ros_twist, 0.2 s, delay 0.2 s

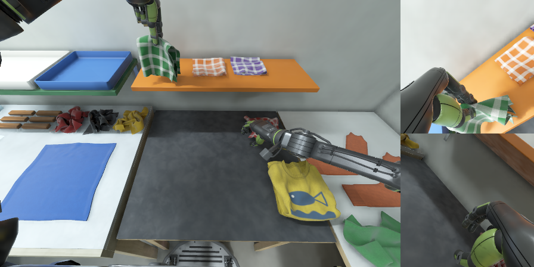R 521 -196 108, 34 17 -93, 82 43 37, 39, tips 15 20 124, 23 74 125, 6 74 125, -9 41 66, -21 39 60. L 625 141 445, 5 0 -100, -100 3 -5, 0, tips 12 -35 125, 23 -49 125, 6 -52 126, -10 -43 56, -22 -42 51. Base. Camera 102 0 609, 66 1 -75, 2 -100 0

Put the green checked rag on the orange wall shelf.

right_twist: {linear: {x: -0.002, y: -0.001, z: 0.001}, angular: {x: 0.00, y: 0.00, z: 0.00}}
right_gripper: {position: 0.040}
right_thumb: {thumb_x: 0.000, thumb_y: 0.000, thumb_z: 0.000}
right_index: {index_x: 0.000, index_y: 0.000, index_z: 0.000}
right_middle: {middle_x: 0.000, middle_y: 0.000, middle_z: 0.000}
right_ring: {ring_x: 0.000, ring_y: 0.000, ring_z: 0.000}
right_little: {little_x: 0.000, little_y: 0.000, little_z: 0.000}
left_twist: {linear: {x: 0.003, y: 0.000, z: 0.001}, angular: {x: 0.00, y: 0.02, z: 0.00}}
left_gripper: {position: 0.000}
left_thumb: {thumb_x: 0.000, thumb_y: 0.000, thumb_z: 0.000}
left_index: {index_x: 0.000, index_y: 0.000, index_z: 0.000}
left_middle: {middle_x: 0.000, middle_y: 0.000, middle_z: 0.000}
left_ring: {ring_x: 0.000, ring_y: 0.000, ring_z: 0.000}
left_little: {little_x: 0.000, little_y: 0.000, little_z: 0.000}
cmd_vel: {linear: {x: 0.000, y: 0.000}, angular: {z: 0.00}}
